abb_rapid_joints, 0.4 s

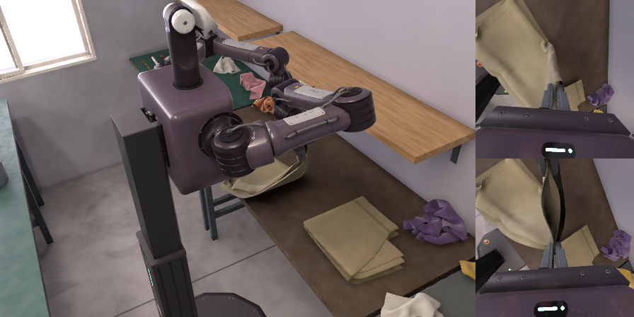R joints 101 16 -105 116 -71 -15 122, 420 11 259, 32 10 -94, 87 -42 25, 4. L joints 90 49 -93 112 -71 -6 36, 483 139 261, 20 -19 -96, 87 -41 26, 7. Torso joints 834. Base. Camera -278 -1021 1176, 33 73 -59, 89 -45 -7
T_ROB_R: MoveAbsJ [101.3,16.4,-105.4,115.9,-71.4,-15.2,122.2], vmax, fine, tool0;
T_ROB_R: g_MoveTo 3.6;
T_ROB_L: MoveAbsJ [89.8,49.4,-93.4,111.8,-71.4,-6.4,35.5], vmax, fine, tool0;
T_ROB_L: g_MoveTo 6.6;
Set_torso [834.4];
Set_base [0.0,0.0,0.0];

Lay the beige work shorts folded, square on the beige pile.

T_ROB_R: MoveAbsJ [111.1,17.2,-105.4,118.9,-70.1,-12.3,112.9], vmax, fine, tool0;
T_ROB_R: g_MoveTo 0.0;
T_ROB_L: MoveAbsJ [93.5,56.5,-88.6,122.2,-73.6,-9.1,49.3], vmax, fine, tool0;
T_ROB_L: g_MoveTo 7.4;
Set_torso [833.3];
